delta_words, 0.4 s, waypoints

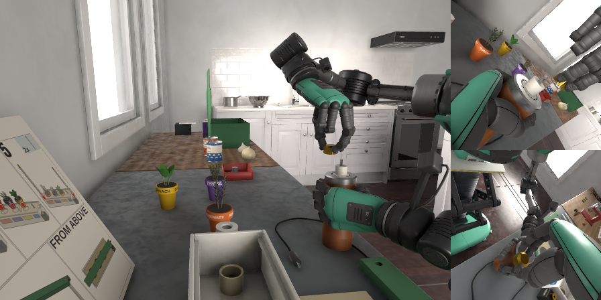R 212 109 580, 2 100 -4, 55 -4 -84, 19, tips 15 29 124, 24 62 125, 6 63 126, -10 43 56, -22 41 51. L 220 193 572, 12 3 99, 99 0 -12, 9, tips 16 -33 122, 21 -62 124, 4 -53 123, -12 -59 122, -27 -63 108. Base. Camera 299, 0 20 98, 100 1 0

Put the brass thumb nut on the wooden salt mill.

R right 2 up 3 near 47 ccw 11 close 15t500515496i499494498m500492497r500500500l500500500 L down 2 tipaway 0 close 9t499485496i500506498m500500500r500499500l500503500 B500500500
